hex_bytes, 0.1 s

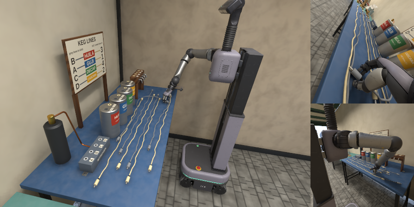R 138 713 1341, -6 100 0, -70 -4 -71, 24, tips 13 21 105, 20 58 105, 5 58 105, -8 34 55. Base. Camera 726, 3 48 88, 100 -5 0

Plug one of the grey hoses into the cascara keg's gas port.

800800800800800800B30800800800800800800800800800800800800800800800
